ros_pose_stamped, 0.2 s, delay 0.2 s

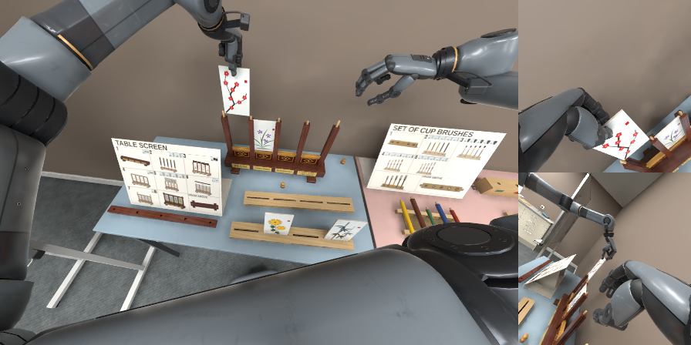R 500 -401 453, 24 43 -87, 44 75 49, 31, tips 17 23 124, 26 70 124, 6 70 124, -13 40 67. L 688 -58 469, 7 0 -100, -90 43 -6, 0, tips 17 -39 123, 24 -55 125, 6 -53 124, -14 -43 57. Base. Head -12 55. Camera 121 -15 723, 56 -12 -82, -21 -98 0
right_pose: {position: {x: 0.4997, y: -0.4013, z: 0.4527}, orientation: {x: 0.250, y: 0.934, z: 0.247, w: 0.062}}
right_gripper: {position: 0.0306}
right_thumb: {thumb_x: 0.0165, thumb_y: 0.0231, thumb_z: 0.1236}
right_index: {index_x: 0.0256, index_y: 0.0701, index_z: 0.1244}
right_middle: {middle_x: 0.0056, middle_y: 0.0702, middle_z: 0.1245}
right_ring: {ring_x: -0.0131, ring_y: 0.0401, ring_z: 0.0668}
left_pose: {position: {x: 0.6877, y: -0.0575, z: 0.4695}, orientation: {x: -0.534, y: 0.845, z: -0.016, w: 0.029}}
left_gripper: {position: 0.0000}
left_thumb: {thumb_x: 0.0174, thumb_y: -0.0387, thumb_z: 0.1229}
left_index: {index_x: 0.0242, index_y: -0.0545, index_z: 0.1245}
left_middle: {middle_x: 0.0056, middle_y: -0.0529, middle_z: 0.1242}
left_ring: {ring_x: -0.0136, ring_y: -0.0430, ring_z: 0.0566}
base: {forward: 0.0000, left: 0.0000, turn_left: 0.000}
head: {pan: -0.208, tilt: 0.960}

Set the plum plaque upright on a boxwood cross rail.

right_pose: {position: {x: 0.4992, y: -0.4013, z: 0.4529}, orientation: {x: 0.250, y: 0.934, z: 0.247, w: 0.062}}
right_thumb: {thumb_x: 0.0166, thumb_y: 0.0233, thumb_z: 0.1235}
right_index: {index_x: 0.0258, index_y: 0.0705, index_z: 0.1245}
right_ring: {ring_x: -0.0133, ring_y: 0.0401, ring_z: 0.0666}
left_pose: {position: {x: 0.6872, y: -0.0586, z: 0.4604}, orientation: {x: -0.534, y: 0.845, z: -0.012, w: 0.034}}
left_thumb: {thumb_x: 0.0214, thumb_y: -0.0687, thumb_z: 0.1079}
left_index: {index_x: 0.0222, index_y: -0.0355, index_z: 0.1155}
left_middle: {middle_x: 0.0056, middle_y: -0.0367, middle_z: 0.1145}
left_ring: {ring_x: -0.0135, ring_y: -0.0431, ring_z: 0.0567}
base: {forward: 0.0001, left: 0.0000, turn_left: 0.000}
